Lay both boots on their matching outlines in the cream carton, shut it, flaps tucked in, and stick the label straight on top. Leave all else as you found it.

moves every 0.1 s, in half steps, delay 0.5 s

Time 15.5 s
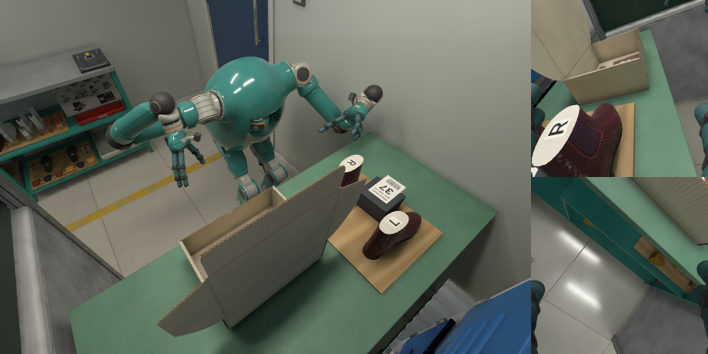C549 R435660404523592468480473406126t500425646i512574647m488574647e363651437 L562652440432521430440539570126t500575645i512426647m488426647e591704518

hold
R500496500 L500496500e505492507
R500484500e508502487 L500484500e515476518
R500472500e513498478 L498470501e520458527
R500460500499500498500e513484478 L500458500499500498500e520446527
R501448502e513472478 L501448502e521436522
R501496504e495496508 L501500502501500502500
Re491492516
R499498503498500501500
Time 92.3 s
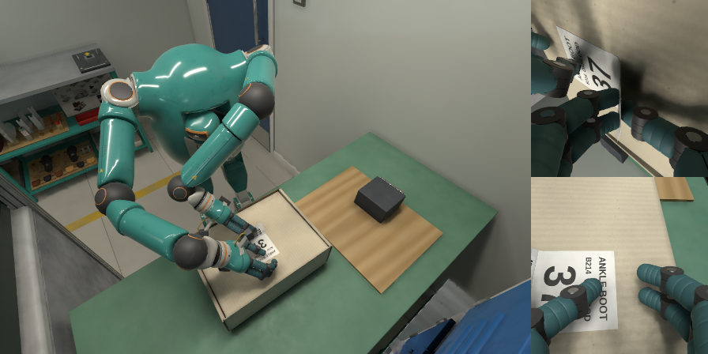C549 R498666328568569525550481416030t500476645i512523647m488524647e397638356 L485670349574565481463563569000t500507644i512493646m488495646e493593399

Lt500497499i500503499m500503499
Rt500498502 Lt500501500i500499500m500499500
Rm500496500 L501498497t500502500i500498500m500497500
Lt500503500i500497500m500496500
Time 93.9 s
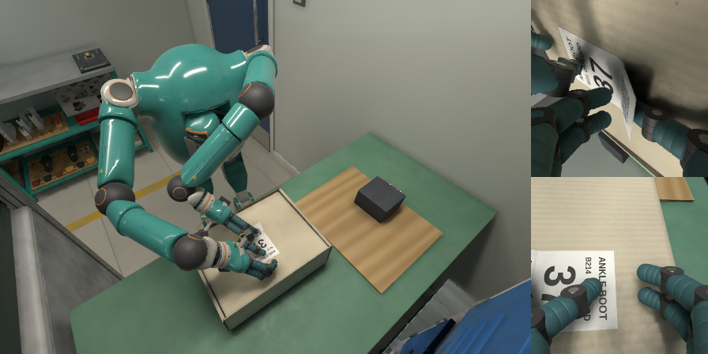C549 R498666328568569525550481416030t500476646i512523647m488524647e397638355 L485669348574564480463563568014t500516645i512485647m488485647e493593399

L484494527t500502500
R499520498 L479492529t500506500i500495500m500495500
R501514496t500502500m500501500 L474484533t500510499i500492500m500492500
R499508496t500505500m500503501 L471476536501500502500t500510499
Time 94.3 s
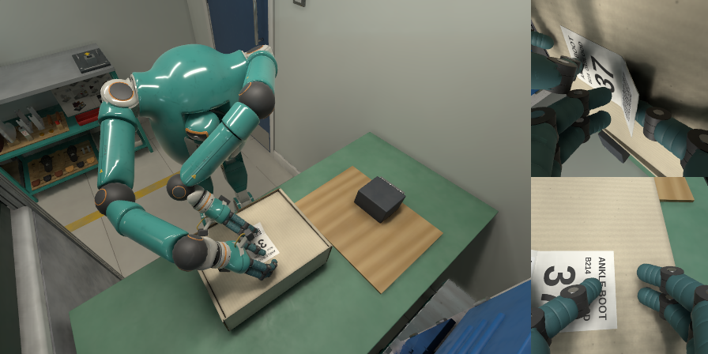C549 R498666328568569526551481416030t500475646i512523647m488522647e397638355 L485668349574564480463563568017t500519646i512485647m488485647e493592399

R498502501t500506499m500504500e489496498 L470476534501498508500t500508498
R496496506t500506499m500504501e484494497 L469482526500492519500t500504498
R490494512m500504501 L464496513497484539500t500503499
R486494520t500501500 L460506500494478555500t500500499e555494506
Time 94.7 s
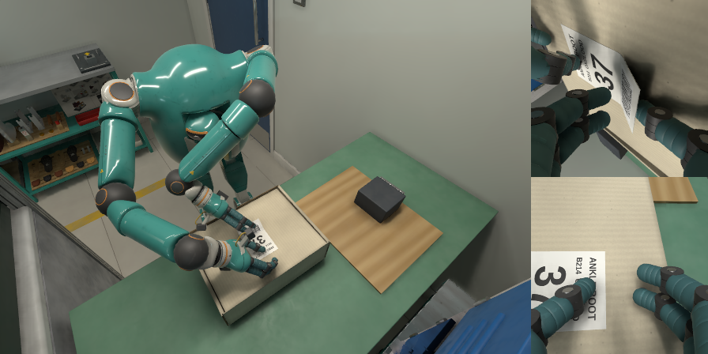C549 R499666329567569527551483416034t500470647i512523647m488519646e398637355 L482667354574564480463563568024t500523647i512482647m488482647e493590399

R485500523 L458508490492474567500t500498500e569502507
R485502523t500499500 L458502483491472569500t500497500
R487506522 L465494481492472565500t500495501
R488514519 L473494484494474560500
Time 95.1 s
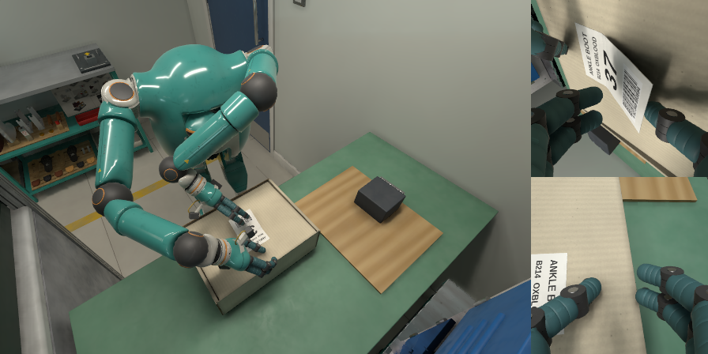C549 R498665330567570525551482416029t500477646i512523647m488522647e395637355 L476664359564575483450558565036t500530645i512477647m488477647e497586400

R493518511 L481492490496482553500
R498522505 L488496496497488546500t500498500
R499522503 L494498502497492539500
Rm500499500 L499498503495494534500e558518524
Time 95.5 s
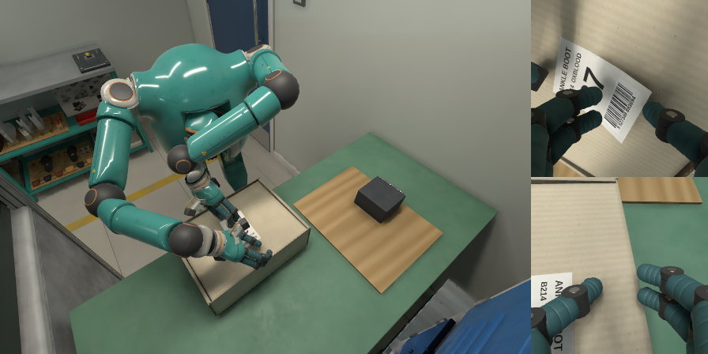C549 R494665335567570525550481416030t500476646i512523647m488523647e389638355 L466665356524596487417528549033t500528645i512477647m488477647e512588402

R500516500 L503494501493496528500
R497508503m500498500 L503490503492496524500
R491500512501500502500t500498500 L505486507491496522500
R485494523m500497500 L505480509492496518500
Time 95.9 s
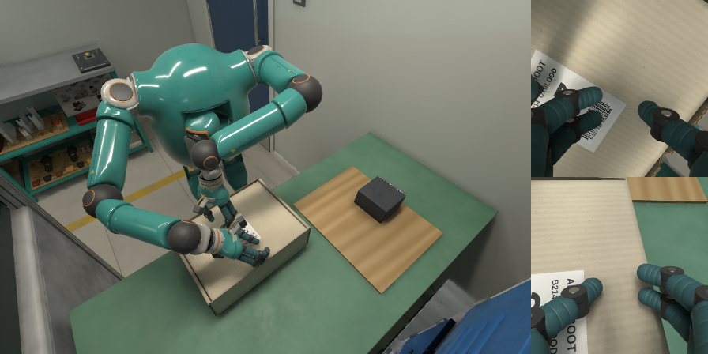C549 R493666337568569525550481416030t500477645i512523647m488524646e388640356 L462663355494599486408500539030t500525646i512477647m488477647e524592405

R480494533t500499500m500496500 L508480510493496515500
R479500535m500499500 L510478509492496513500
R484512525 L513482508495494510500
R492520513 L515484507496494508500
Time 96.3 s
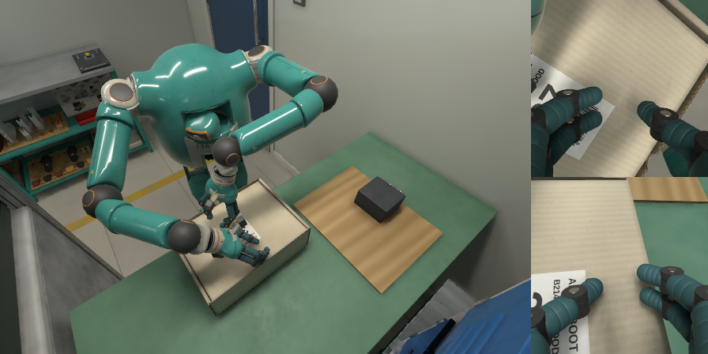C549 R493666338568569525550481416031t500477645i512523647m488525647e386640356 L462661356473594479409482536030t500524646i512477647m488477647e538596412

R497520503 L515488505496494506500
R496522501 L510492505498496505500
R498522501
Rt500498501
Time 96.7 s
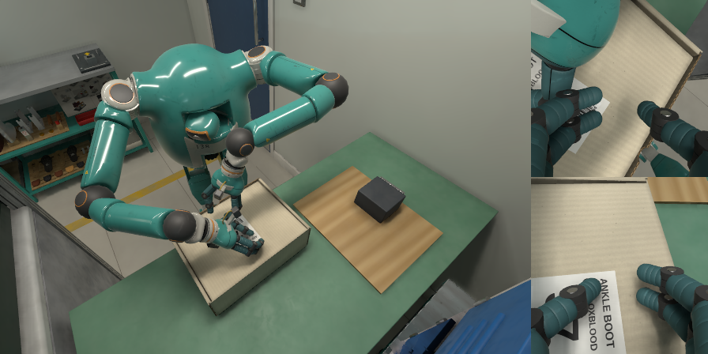C549 R489666344568570525550481416030t500475645i512523647m488522647e381641357 L463657358465590473410475535030t500524646i512477647m488477647e544596416

L501502497
Rt500497502
Rm500497500
Rt500496502
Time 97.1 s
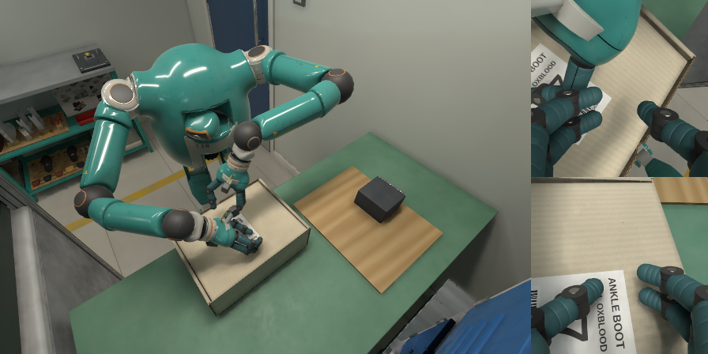C549 R488667345569569525550480416029t500478644i512523647m488524646e379643357 L465654359462588470409472532030t500524646i512477647m488477647e548596420

L503500497
Rt500495502m500496500
hold
Rt500494502 L501500497
Rm500496500
Rt500494502m500496500
R498514501t500485501i500508500m500505500 L499492498t500508500i500492500m500492500
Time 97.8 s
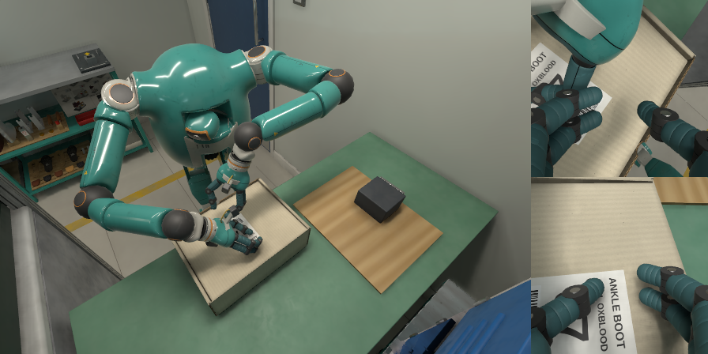C549 R488667345568569525550481416029t500478645i512523647m488525646e380643357 L466655359462588470409472532030t500524646i512477647m488477647e548596420

R498498501t500475500i500515500m500514500 L498480501497498503500t500515500i500485500m500485500
R488472496t500472500m500517500 L497468503494496506500e509482512
R473440491t500476499m500512500 L497462503493496509500e512480515
R453424481t500497500m500505500 L498470501493498509500
R430430472t500507500 L501490497495498508500m500498500
R419436465t500511500 L502504495496500506500
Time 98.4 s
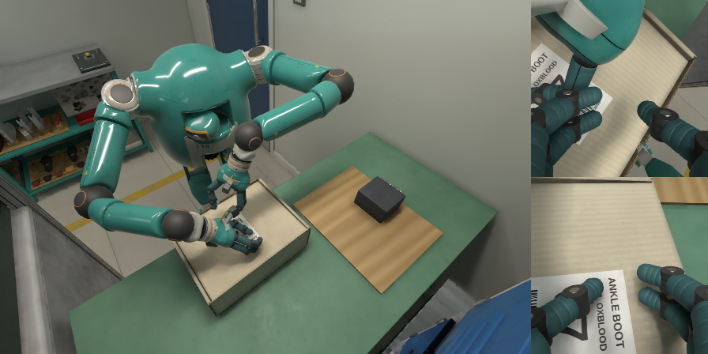C549 R488667345568569525550481416034t500475645i512526647m488525647e380642357 L466653359462588470409472532036t500527646i512474647m488474647e549596420

R419442465m500499500 L504510492495500504500
R432452471t500504500 L504510492495500504500
R453468481
R473484491 L501504497
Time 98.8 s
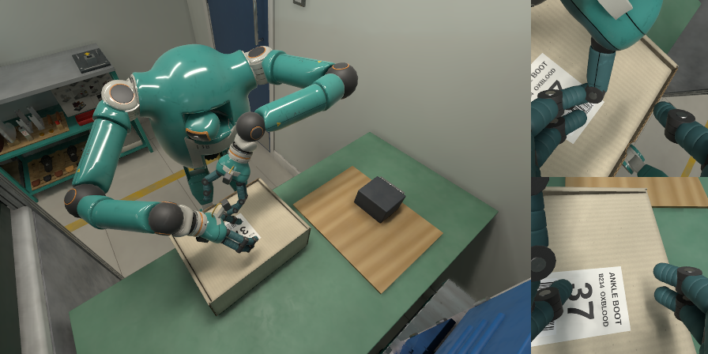C549 R480654342567570525550481416070t500451645i512537647m488539647e372635355 L465647359458583464411468531059t500539646i512463647m488463647e551593423

R490494495
hold
hold
hold
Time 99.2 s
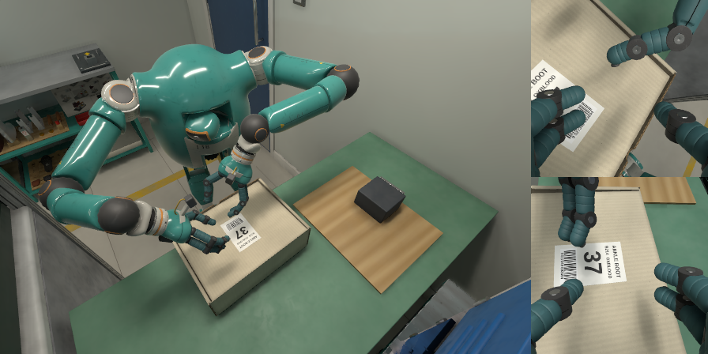C549 R464642336568570525551481416060t500460645i512538647m488538647e363630356 L466648358455581462412466532059t500539646i512463647m488462647e553595424

hold
hold
R500502500 L499502503
hold
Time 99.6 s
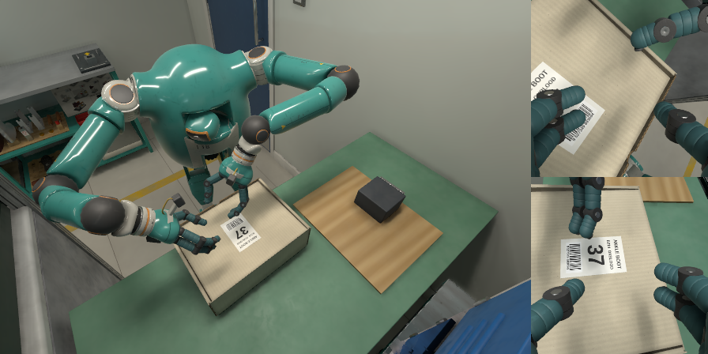C549 R462641335567570525551481416060t500461645i512538647m488538647e362629356 L466648357455580461412466532059t500539646i512463647m488462647e553596424

R500502500
L500502500
hold
R500502500 L503502501
R501504504 L514498510500504500500
R505508507498500501500 L531492521500508500500
